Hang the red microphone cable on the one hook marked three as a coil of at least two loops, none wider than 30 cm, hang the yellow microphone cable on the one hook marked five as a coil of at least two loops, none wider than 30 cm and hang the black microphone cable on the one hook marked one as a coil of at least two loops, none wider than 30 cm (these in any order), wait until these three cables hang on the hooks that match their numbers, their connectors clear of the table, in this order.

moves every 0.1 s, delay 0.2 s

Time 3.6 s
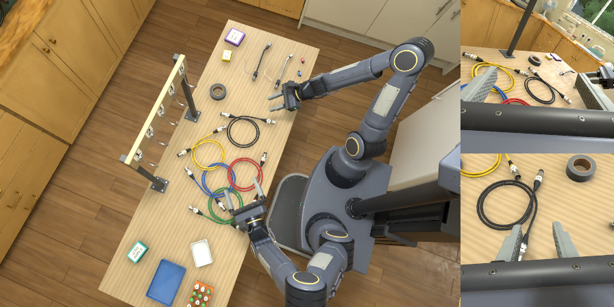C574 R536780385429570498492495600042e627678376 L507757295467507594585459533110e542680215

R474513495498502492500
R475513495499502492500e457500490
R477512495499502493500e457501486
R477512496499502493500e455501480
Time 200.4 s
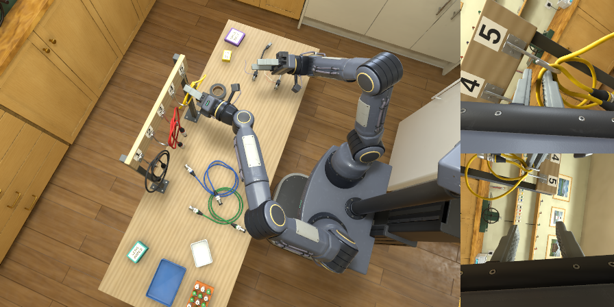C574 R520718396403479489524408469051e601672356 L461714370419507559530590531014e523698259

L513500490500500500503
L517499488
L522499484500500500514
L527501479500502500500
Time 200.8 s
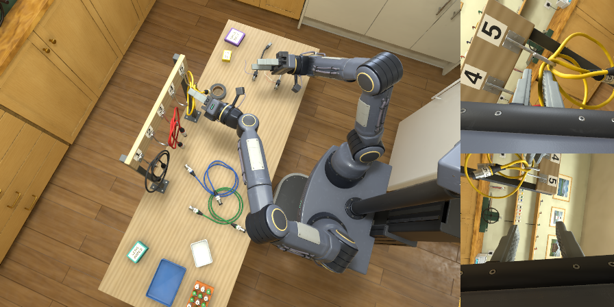C574 R520718396403479489524408469051e601672356 L466715367419507559530590531015e524696256

L530504476500503499534
L532507474499505499500
L534510473499507499527
L534511472499508499500
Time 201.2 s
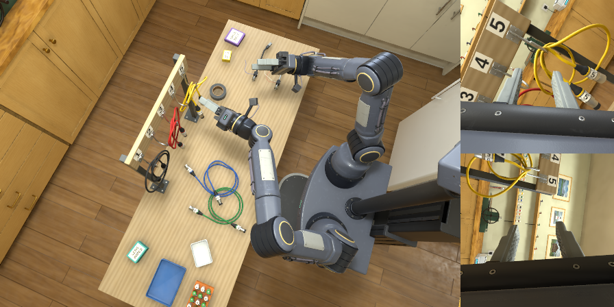C574 R520718396403479489524408469051e601672356 L477716358421507561531590530047e526691248

L533511473499507498517
L529509476499506498500e509492474
L523507481499505499500
L512504490
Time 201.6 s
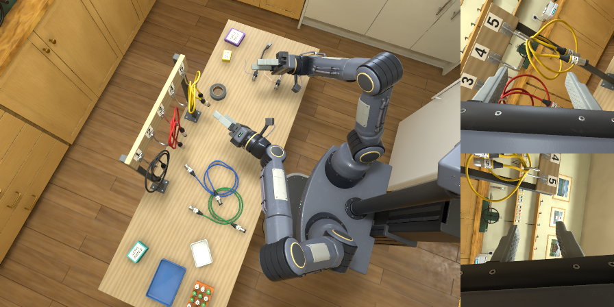C574 R520718396403479489524408469051e601672356 L491721347428510569536590525080e531685235

L504501497500501500500
L501499499
hold
hold
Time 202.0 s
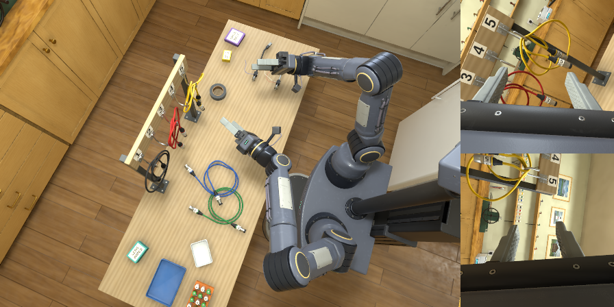C574 R520718396403479489524408469051e601671356 L496722343431510572537590523080e533684230

hold
hold
hold
hold
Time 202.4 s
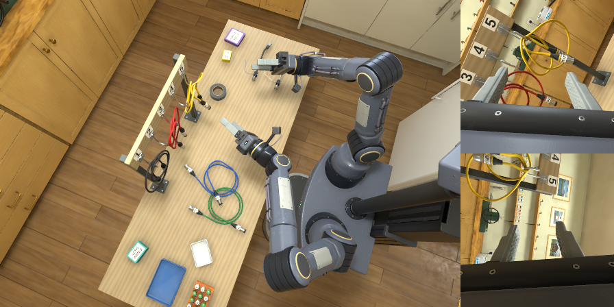C574 R520718396403479489524408469051e601671356 L496722343431510572537590523080e533684230

hold
hold
hold
hold
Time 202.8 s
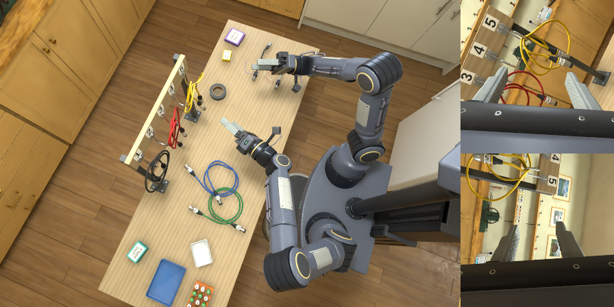C574 R520718396403479489524408469051e601671356 L496722343431510572537590523080e533684230

hold
hold
hold
hold
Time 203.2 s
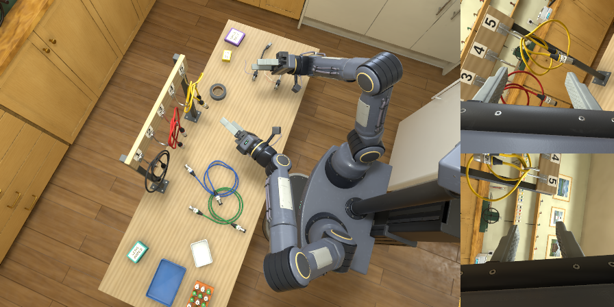C574 R520718396403479489524408469051e601671356 L496722343431510572537590523080e533684230

hold
hold
hold
hold
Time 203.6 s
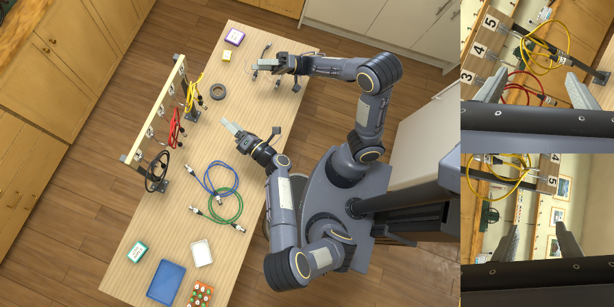C574 R520718396403479489524408469051e601671356 L496722343431510572537590523080e533684230

hold
hold
hold
hold
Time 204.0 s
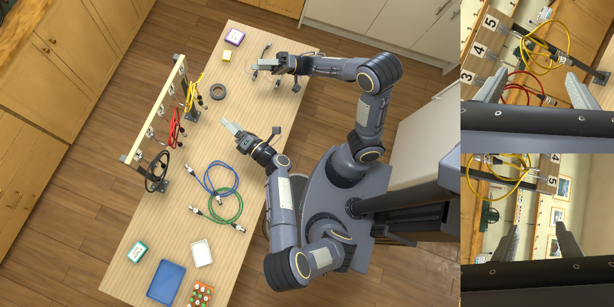C574 R520718396403479489524408469051e601671356 L496722343431510572537590523080e533684230

hold
hold
hold
hold
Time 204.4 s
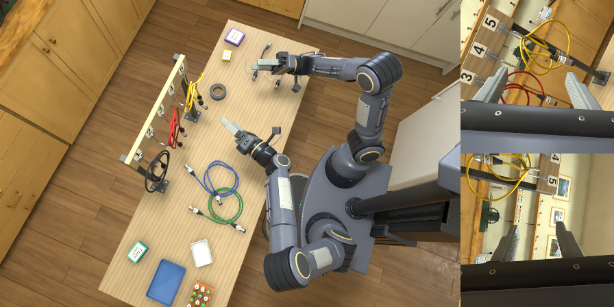C574 R520718396403479489524408469051e601671356 L496722343431510572537590523080e533684230

hold
hold
hold
hold
